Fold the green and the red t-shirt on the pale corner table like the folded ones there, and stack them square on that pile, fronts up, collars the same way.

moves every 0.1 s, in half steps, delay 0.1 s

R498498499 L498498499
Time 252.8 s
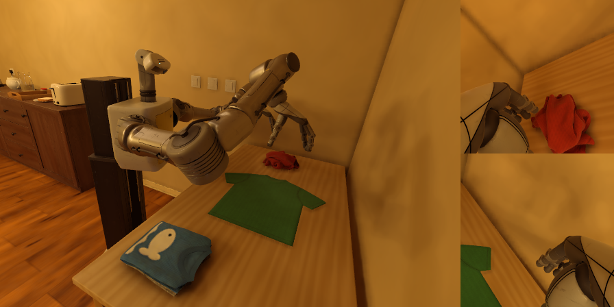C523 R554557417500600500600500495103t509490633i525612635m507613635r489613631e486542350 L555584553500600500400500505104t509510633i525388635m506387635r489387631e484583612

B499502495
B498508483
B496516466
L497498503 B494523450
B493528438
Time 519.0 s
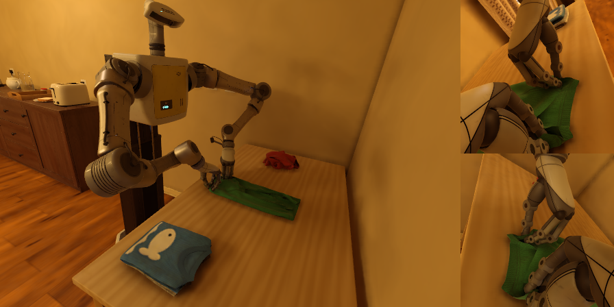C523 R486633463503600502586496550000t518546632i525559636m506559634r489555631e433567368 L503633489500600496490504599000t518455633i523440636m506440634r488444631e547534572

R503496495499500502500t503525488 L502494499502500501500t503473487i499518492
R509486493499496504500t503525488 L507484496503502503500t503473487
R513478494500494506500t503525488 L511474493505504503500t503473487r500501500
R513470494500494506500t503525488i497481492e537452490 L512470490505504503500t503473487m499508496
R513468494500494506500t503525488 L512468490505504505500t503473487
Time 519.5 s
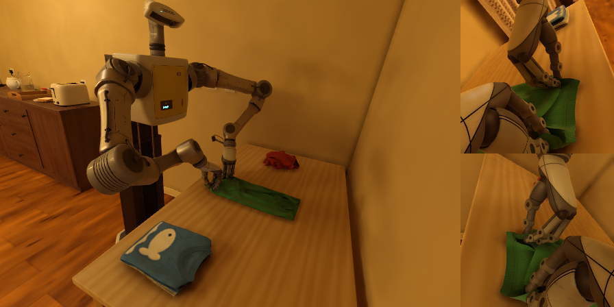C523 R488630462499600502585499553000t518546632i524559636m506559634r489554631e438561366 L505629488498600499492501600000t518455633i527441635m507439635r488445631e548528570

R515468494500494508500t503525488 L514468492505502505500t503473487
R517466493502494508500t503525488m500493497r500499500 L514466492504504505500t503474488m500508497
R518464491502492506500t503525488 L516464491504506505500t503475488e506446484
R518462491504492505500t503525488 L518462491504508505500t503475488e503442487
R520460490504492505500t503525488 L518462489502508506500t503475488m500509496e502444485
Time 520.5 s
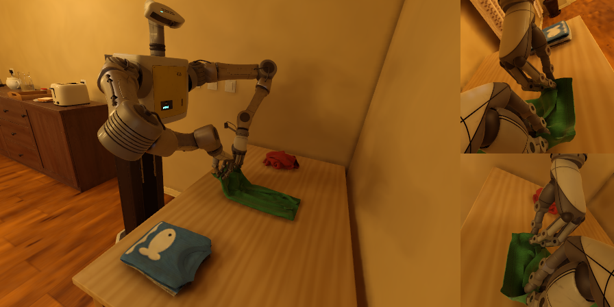C523 R499612457489599506577505563000t518546632i526558636m506559634r489553631e450532361 L514611483489599505503495600000t518452633i527439636m507439635r488446631e549501564

R531468485502502506500t503525488 L529466486504498505500t503475488
R535468484502504508500t503525488 L533468485504496505500t503475488
R536470482502504508500t503525488 L533470485504496505500t503475488
R540472481502504506500t503525488 L536472482504496505500t503475488m499510496
R540474481502506506500t503525488e522442513 L538472481504494507500t503475488e496480485
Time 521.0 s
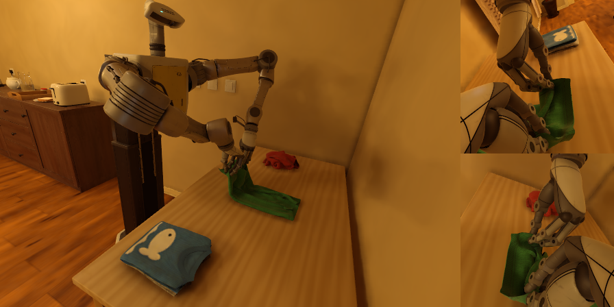C523 R508604452483598508578509562000t518546632i526558636m506559634r489553631e454518363 L522604479483598508501492600000t518452633i527439636m507439635r488446631e547491560

R542476480502506506500t503525488e523444516 L540476481504494507500t503475487e496470470
R542482480502506506500t503525488 L537484484505496505500t503475487i495520491
R542490480502506508500t503525488 L539492485507494504500t503475487
R544492478500508508500t503525488 L538492479505492505500t503475487
R544492478500510508500t503525488 L540494481505490505500t503475487i492519492
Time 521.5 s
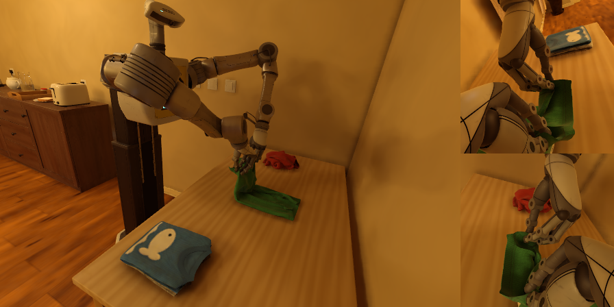C523 R519600447477597511580512558000t518546632i526558636m506559634r489553631e460506367 L533599474477597511497488599000t518452632i530441636m506439636r488446631e546484552

R544494480500510508500t503525488 L540494481506490507500t502476488i491518492
R546496479500508508500t503525488 L540496481506490507500t502476488
R546496477500508508500t503525488e531484529 L542496478505492505500t502476488
R546496477500510508500t503525488e525492524 L542498480505492505500t502476488i493520491e499504459
R544498478500510508500t503525488e522504521 L540498481507490504500t502476488e499506459
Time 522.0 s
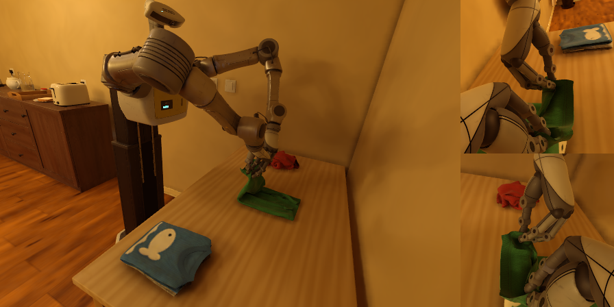C523 R530599441470594514583519552000t518546633i526558636m506559634r489553631e467500373 L543598468471595514490482598000t518451632i527439636m506440636r488446631e545482542

R544500480500508508500t503525488 L540500481507490504500t502476488i495522491e498508455
R542504480500508506500t503525488 L540504481505492505500t502476488e500514454
R542510480500508508500t503525488 L540510481506494507500t502476488e503528460
R542516480500508508500t503525488 L538516479506494507500t502476488e507540465
R542522480500506508500t503525488 L538524481505494505500t502476488e507548467
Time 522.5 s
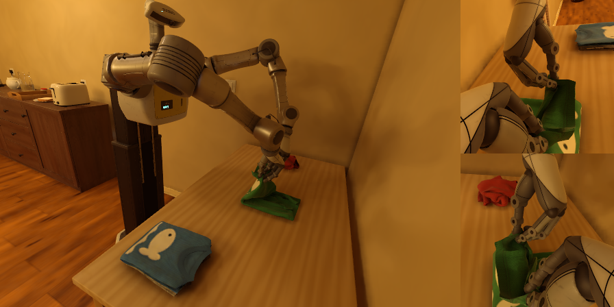C523 R542600435464592518585525546000t518546633i526558636m506559634r489553631e472506377 L554600463464592518484475596000t518452632i522437637m505441635r488446631e545486533

R540526481498506509500t503525488 L539528483505492505500t502476488e508552469
R540532481500506508500t503525488 L537530484505492505500t502476488e510562468
R540532481500506506500t503525488 L536532482505492505500t503476488e509566471
R527524484499506504500t503525488 L525526487505496503500t503476488e504552476
R511510493t503525488 L511510495502498501500t503476488
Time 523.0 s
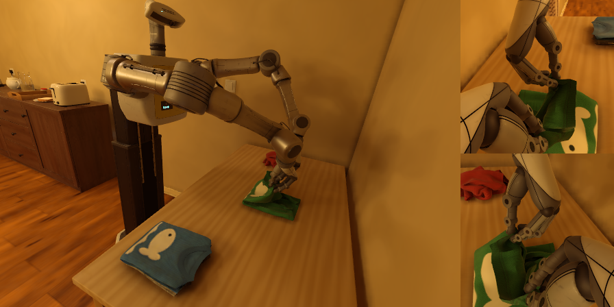C523 R553608430458588520586531541000t518546633i526558636m506559634r489553631e478517383 L564608458458589520480469593000t518452632i522437637m505441635r488446631e547498526

Rt503525488 Lt503476488
Rt503525488 Lt503476488
Rt503525488 Lt503476488
Rt503525488 Lt503476488
Rt503525488 L498500501t503476488
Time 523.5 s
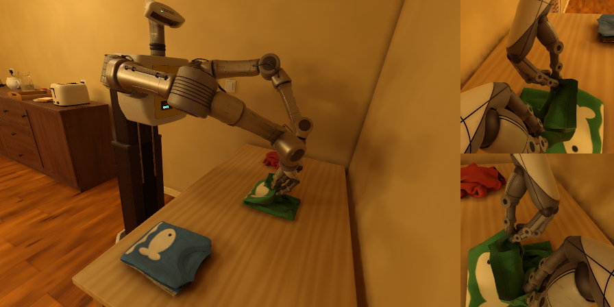C523 R553609430458588520586531540000t518546633i526558636m506559634r489553631e478517383 L565608458458589520479469593000t518452632i522437637m505441635r488446631e547499526

Rt503525488 Lt502476488
R498498501t503525488 Lt502476488
Rt503525488 Lt503476488
Rt503525488 Lt503475488
Rt503525488 Lt503475488
R500500500t503525488 L500502500501500502500t503475488
R509510495501500502500t503525488 L509510495t503475487i499524490r500501500e504536491
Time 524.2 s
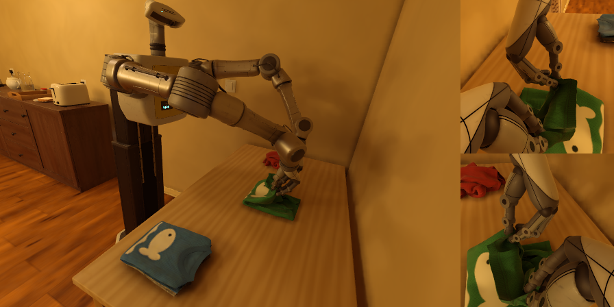C523 R554609429458588520586531540000t518546633i526558636m506559634r489553631e478517383 L565608458458588520479469593000t518451633i522437637m505441635r488446631e547499526

R516518491501502504500t503525488 L516518491503498503500t503475487e504552491
R520524490502502506500t503525488 L520522490503498503500t503475487e503560489
R522522490502502506500t503525488 L518522491503498503500t503476487e502560483
R518522491501502504500t503525488 L517522493503498503500t502476487e499558482
R516518491499502504500t503525488 L515520494503498503500t502476488
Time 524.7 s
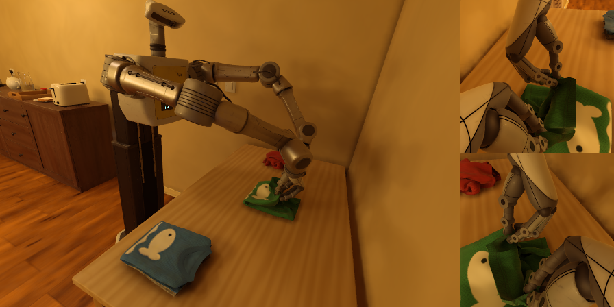C523 R559614427455586522585534540000t518546633i526558636m506558634r489553631e482525389 L569613455455587522479466592000t518451632i524437637m505441635r488447631e547511524

R514520492499502504500t503525488 L512522492503498503500t503475488e492558479
R513520494t503525488 L512520492502496501500t503475488e496560485
R513520494501502502500t503525488 L511520495502498501500t503475488e494560487
R511518495t503525488 L511516495t503475487
R507520496t503525488 L507520496t503475487
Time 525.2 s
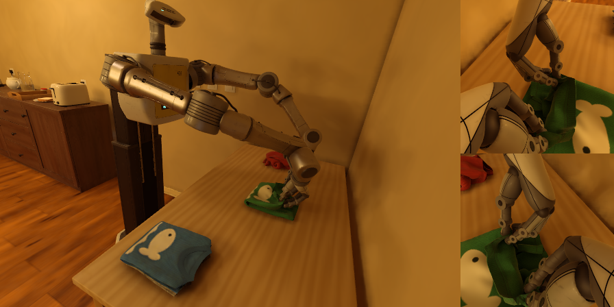C523 R563620425452584524585537538000t518546633i526558636m506558634r489553631e486533397 L573619454452585523479463590000t518451633i524437637m505440635r488447631e546522521

R509514493498500501500t503525488 L507516494500498500500t503475487
R507516494t503525488 L505518496t503475487e490556486
R506518498498502501500t503525488 L505518496502498499500t503475487e488560487
R504518499t503525488 L504518499t503475487
R499512498t503525488 L502514499t503475487
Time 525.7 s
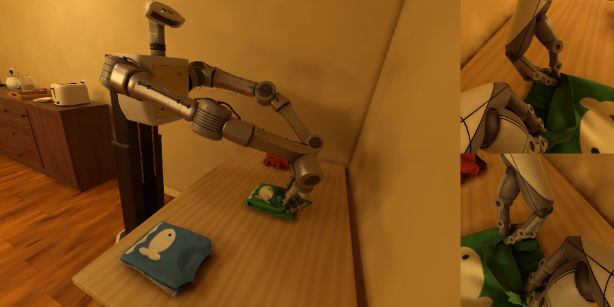C523 R566625424451584524584538537000t518546633i526558636m506558634r489553631e489539406 L576624452452584523478462590000t518451633i524437637m505441635r488447631e544532519

R496506499500500500500t503525488 L498506501500500500500t503475487
Rt503525488 Lt503475487
R492496502t503525488 Lt503475487
Rt503525488 L497498503t503475487
Rt503525488 Lt503475487
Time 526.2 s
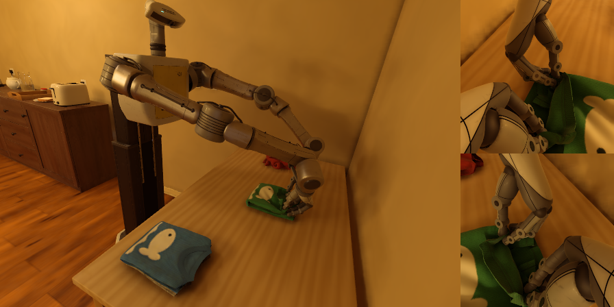C523 R566627423451584524584538538000t518546633i526558636m506558634r489553631e490541409 L576626452451584524478462590000t518451633i524437637m505441635r488447631e544534518

Rt503525488 Lt503475487
Rt503525488 Lt503475487
Rt503525488 Lt503475487
Rt503525488 Lt503475487
Rt503525488 L495494504t503475487
Rt503525488 L493494504t503475487
Rt503525488 Lt503475487
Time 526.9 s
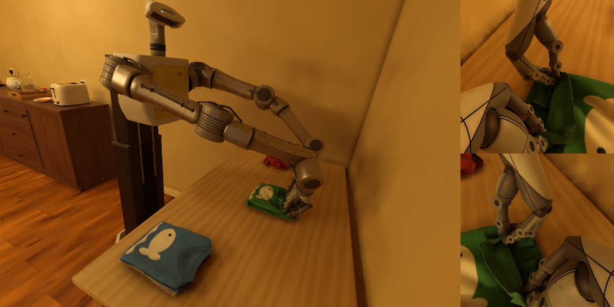C523 R567627423451584524584538538000t518546633i526558636m506558634r489553631e490541409 L576626452451584523478462590000t518451633i524437637m505441635r488447631e544533519

Rt503525488 Lt503475487
Rt503525488 L496498501t503475487
Rt503525488 Lt503475487
R494494500499500498500t502521490i496484493m500494497r500501500 L497498503499500498500t502480490i498521491m501507496r500499500
R496494499496500495500t500510497i497492497m500497500r500504500 L499498502498500494500t500492497i499513495m501505498r500496500
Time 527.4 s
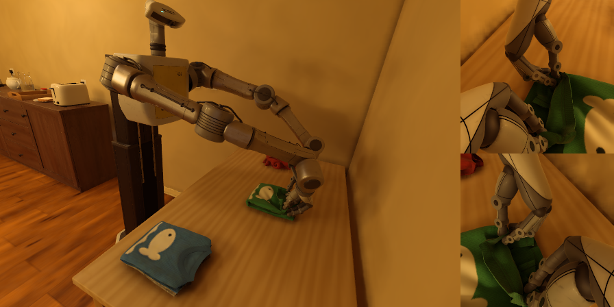C523 R567627423452584524584538538000t518546633i526558636m506558634r489553631e490541409 L576626452452584523478462590000t518451632i525437637m506440635r488447631e544533519

R495494497495500491500t499495501i498503499m500504501r500509500 L501496504495500491500t498507501i500503498m501498499r500491500e505504511
R495494495495500489500t499495502i498502500m500501501r500506500 L501494502495500491500t498508502i499502499m500501500r500494500
R496494495495500489500t498491501i499504499m500505500r500507500 L503494503495500491500t498511502i499500498m500498499r500494500e502504516
R497494497495500489500t499494501m500502500r500502500 L501494502495500489500i500500499m500499500r500498500
R497492497495502491500t499495500i500504500m500505500r500505500e496486485 L502496506495500489500t499506501i500496500m500495500r500495500
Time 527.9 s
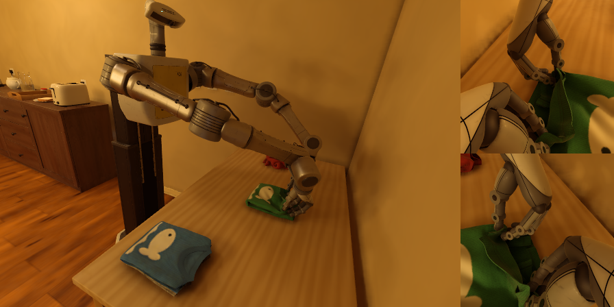C523 R567627422459589519587533536008t516538634i524562635m506563635r489563631e486537400 L578626452459589520475468591007t516462635i525439635m507439635r488438631e546530524

R497492497495502491500t500499500i500501500m500501500r500502500 L501494504495500491500t500501500i500499501m500498501r500498500
R495492497497500488500t499497500i500504500m500504500r500505500 L501492504495500491500t500502499i500496500m500496500r500496500
R495494495497500488500t500499500i500501500m500501500r500501500 L501492504495500491500t500499499i500499500m500501500r500500501
R496492495495502489500t499496500i500504500m500504500r500504500 L499492504495498489500t500502500i500496500m500497500r500497500
R495488495492502488500t500499500i500501500m500501500r500501500 L500490506494496485500t500501500i500499500m500499500r500499500
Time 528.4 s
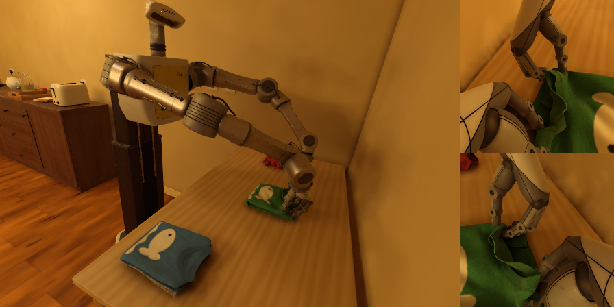C523 R567626420467593516590526534015t516535634i524566635m506566635r489567631e484531393 L579625453467593516472474592013t516464634i525435635m507436635r488435632e548525528

R495484497492504486500t499496500i500504500m500504500r500504500 L500484506494496485500t499504500i500496500m500495500r500495500
R493480496491504484500t500499500i500501500m500501500r500501500 L500478508494496485500t500501500i500499500m500499500r500499500
R495476495491506484500t499496500i500504500m500504500r500504500 L500476506494494485500t499503500i500497500m500497500r500497500
R493472496492506486500t500499500i500501500m500501500r500501500e501444496 L498474507494494485500t500501500i500499500m500499500r500499500
R493468496492504486500t499496500i500504500m500504500r500504500e504442501 L500468508493496483500t499504500i500496500m500496500r500496500
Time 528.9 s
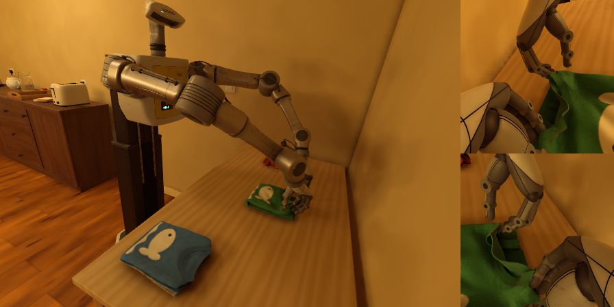C523 R567621419480597510594517528023t515531634i524570635m506571635r488571631e482518388 L580620454479597509465484592020t516467634i525431635m507431635r488431631e550516535

R492466494492504486500t500499500i500501500m500501500r500501500e495448495 L498466509494496485500t500501500i500499500m500499500r500499500
R490464494492504486500t499496500i500504500m500504500r500504500e484472480 L498464509494496485500t499503500i500497500m500497500r500497500
R487466497494504487500t499494500i500506500m500506500r500506500e471500462 L498464509496496485500t499506500i500494500m500494500r500494500
R489474497497504488500t498491500i500509500m500509500r500509500e474514466 L499472504497496488500t499509500i500491500m500491500r500491500
Rt498489500i500511500m500511500r500511500e488510485 Lt498511500i500489500m500489500r500489500
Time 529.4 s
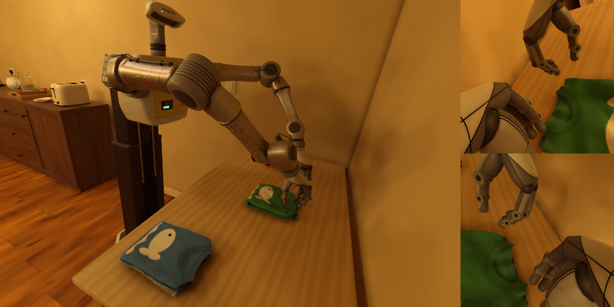C523 R566613417492600504597507524037t514524634i524577635m507578635r488578631e477512382 L581612456492600504460493591034t515474634i525424635m507424635r488424631e550506540

Lt498510500i500490500m500490500r500490500
L499498502
R497500503
hold
hold
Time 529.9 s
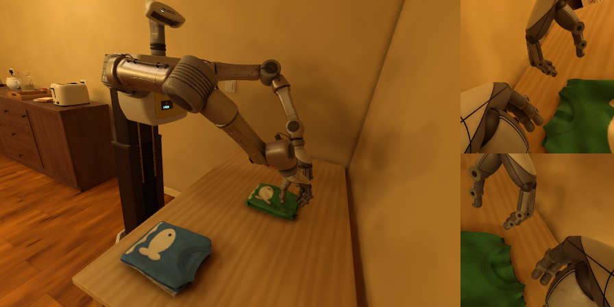C523 R566613417492600504597506524052t513517634i524585635m507585635r488586631e476512381 L581612456492600504460493591053t513484634i525415635m507414635r488414631e550505540

L498498499
R494498502 L499500498
L499500498
R494498502
hold
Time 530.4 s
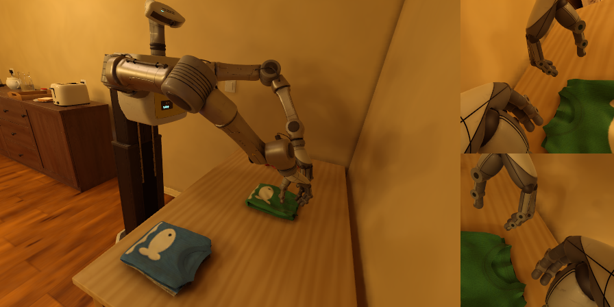C523 R566612417492600504597506524052t513516634i524585635m507585635r488586631e476512381 L581612456492600504460493591053t513484634i525415635m507414635r488414631e550506540

hold
R492504502499490498500 L498504501497510497500t500499500i500501500m500501500r500501500
R488510503500480494500t500501500i500499500m500499500r500499500 L496510501493520496500
R489514505502474491500 L497514503491526496500
R487516506504474491500 L497514503491526496500t500499500i500501500m500501500r500502500
R488516508504474491500t500505499i500499500r500499500 L497514503491526496500t500499500i500501500m500501500
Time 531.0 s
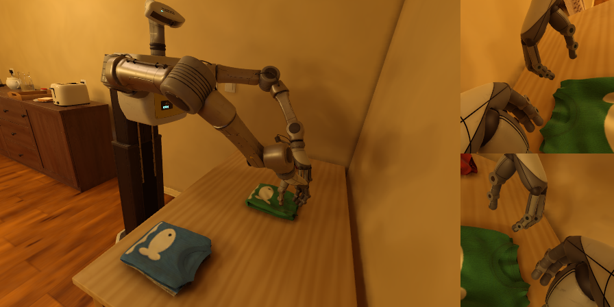C523 R565615417497600504592501540051t513517634i524585635m507585635r488585631e476512381 L581615455495600499475499597051t513483634i525415635m507415635r488415631e551516547

R487516506504474491500t500501500i500499500m500499500r500498500 L497516503491526496500t500498500i500502500m500502500
R489514505501476489500t500503500i500498500e536470548 L499516502491526496500t500496500
R489514505501476489500t500507499i500495500m500497500r500498500e527488538 L499516502491526496500t501491499i500505500m500503500r500501500
R485518506502474491500t499500500i501500500m500500501e523508529 L497516503491524496500t500498500i500501500m500501500
R487518504502474493500t500505499i500497500m500498500r500499500e519518524 L496516499491524496500t500501500i500501500m500501500r500502500
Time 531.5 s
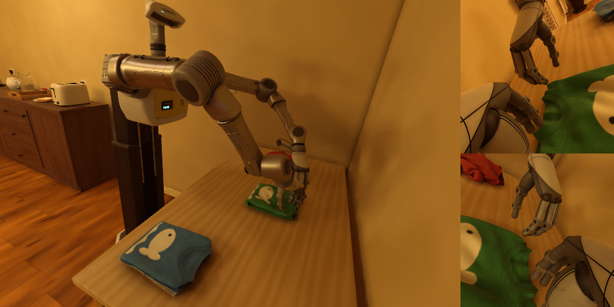C523 R564620418505600506580493559042t514523634i525581635m506583635r488583631e481508388 L581619456497600492498507600041t514476634i525419635m507418635r488417631e550530552

R490518503502474493500t499497500i500501500e515528519 L496518501493526496500
R492520502502476493500e507534509 L496518501493524496500
R494518502502484493500i500501500e505536505 L496518499495514497500
R495522504e503536503 L496520499498506499500e494522487
R499516502e503532503 L497518497e492530486
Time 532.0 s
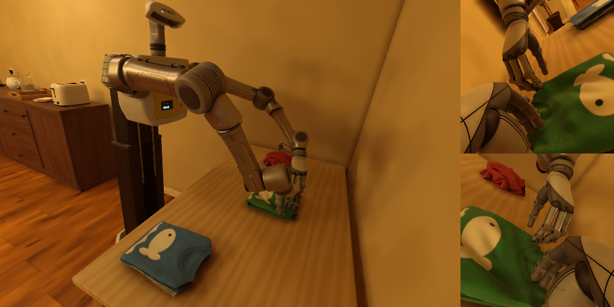C523 R563625419509599508569488572045t514521634i525582635m506582635r488582631e482515388 L581625456498599488514513598045t514480634i525419635m507418635r488418631e548539552

R497520503e501534504 L497518497e492534486
R501518502e504534505 L495520497
R499522504e502536506 L495520495
R499520504e502534506 L496520495
R497520505e502534506 L495518495
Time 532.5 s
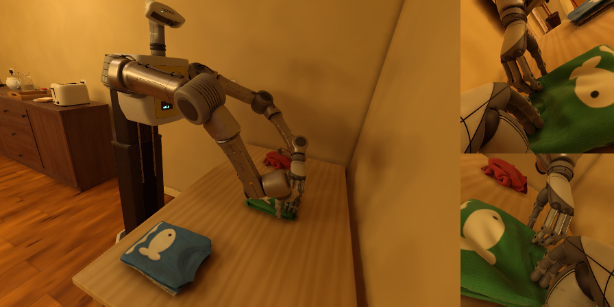C523 R563631420508599509569488571045t514521634i525582635m506582635r488582631e481522388 L580630454498599487514513598045t514480634i525419635m507418635r488418631e546545550

R499512502 L496512499
hold
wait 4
R498500501
hold
Ri500500501
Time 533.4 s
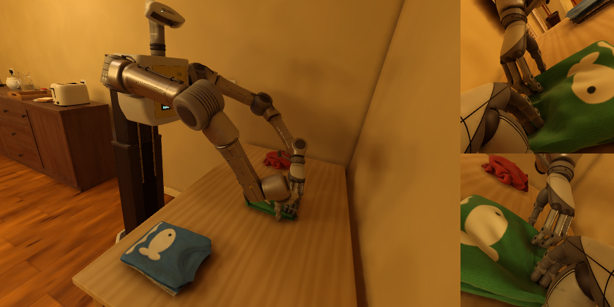C523 R564632420509599509569488571044t514520634i525581636m506581635r488582631e481524388 L580632454498599487514513598045t514480634i525419635m507418635r488418631e546547549

hold
Rm500500501
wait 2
R498500501i500498499m500499500 Lm500501500
R499500502i500497499r500497500 L498498499t500498500i500501500r500504500
R499500504t500505500i500495499m500498499r500493500 L497498497t501490498i500505499m500503499r500506500
R501500504t500500501i500499500m500498500r500499500 L496498495t500497500i500503500m500503500r500503500
Rt500503500i500496500m500496500r500498500 L496498495t500497500m500501500r500503500
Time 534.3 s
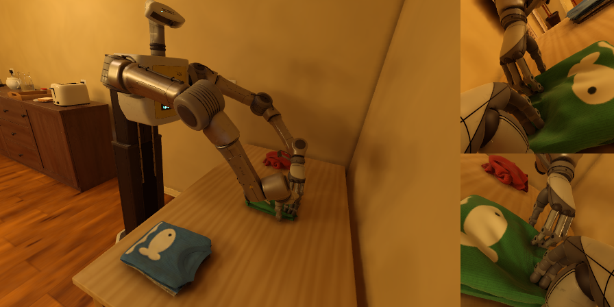C523 R564632421509599509569488571039t514523634i525578635m506578635r489578631e481525388 L580632454498599487514513598036t515474633i525422635m507421635r488423631e546547549

R501498504t501504500m500496500r500497500 L496498495t500490498i499506499m500504499r500503500
Rt500504500i500499500m500499500r500494500 Lt500499500i500502500m500502500
R501500504t501513498i499494499m500497499r500494500 L497498497t500498500i500504500m500504500r500503500
R499500504t501518496i499491498m500495499r500495500 L499498496t500501502m500503501r500504500
R499500504t500500501i500499500m500498500r500498500 L496496495i500504501m500504501
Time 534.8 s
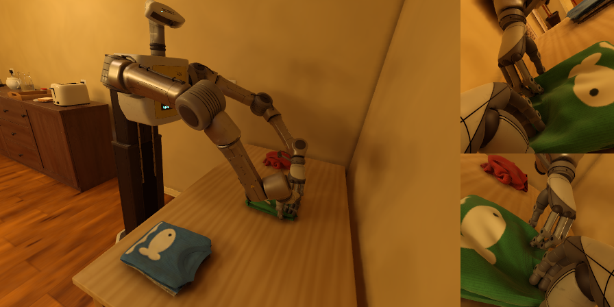C523 R565632422509599509569488571022t516534633i524572634m506573634r489572631e482525389 L580632452498599487514513598029t515471634i525427635m507425635r488427631e546547548

R499500502t499497502i501498501m500497501r500497500 L496498495t500497500i500504500m500504500r500504500
R501500504t499496502m500497501r500497500 L496498495t501496500i500505500m500505500r500503500
Rt500503501i500498501r500496500 L496498495t501492498i500504499m500502499r500504500
R502500506t501504500i500496500m500496500r500496500 L497498497t502481494i499509497m500504498r500504500
R502500506t501507498m500498499r500496500 L497498497t503471489i498515495m500508497r500504500
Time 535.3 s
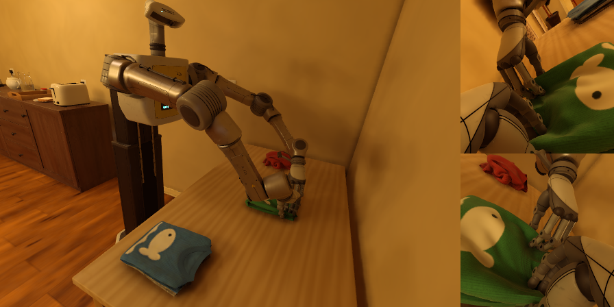C523 R566632422509599509569488571018t516534635i525568635m506568635r489567631e483525390 L580632451498599487514513598014t517462633i524433634m506431634r488433631e546547547

R502500506t502519493i499490497m500494498r500495500 L498498494t502475490i498514495
R502500506t503529488i498486495m500492497 L498498494t501482492
Rt503526489i498486495 L496498495t501482492i499513496m499505499r500502500
R499500504t502521491 L497498497t501482492m499506499
Rt502521490m499493498r500499500 Lt501481491i499514495m500506498r500502500
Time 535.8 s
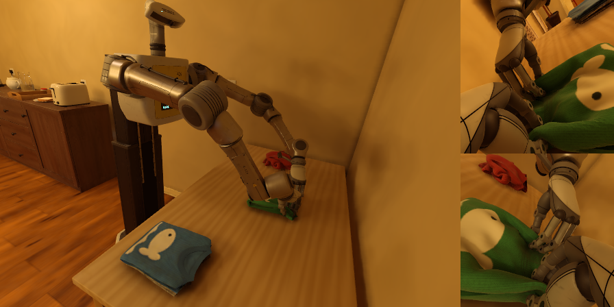C523 R567632423509599509569488571004t518544632i524564634m507565634r489563631e483525391 L580632450498599487514513598002t518454631i524436634m506435634r488436631e546547545

Rt502522490i498486495r500498500 Lt502480491i498515495m500507498r500502500
Rt502522490 L498500499t502479491r500502500
Rt502523490i498485494m500492497 Lt502479491r500502500
Rt502523489 Lt502478490i498516494m500507497r500502500
Rt502523489r500499500 Lt502478490m500508497r500502500
Rt502523489 Lt502478490
Rt502523489 Lt502478489
